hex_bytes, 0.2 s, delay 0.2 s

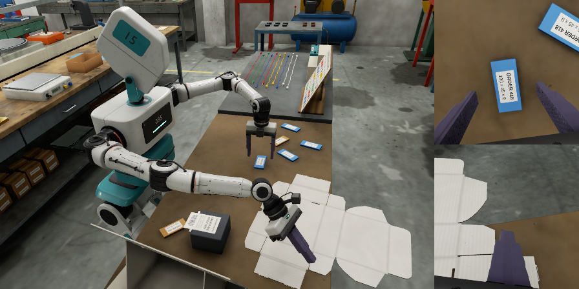R 239 821 617, 54 74 -39, -59 0 -81, 0. L 158 850 1218, 0 100 1, 96 0 -27, 96. Base. Camera 1700, -3 54 84, 100 5 0

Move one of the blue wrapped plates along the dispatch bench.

800800800800800800FFF802800881800800800686800800800
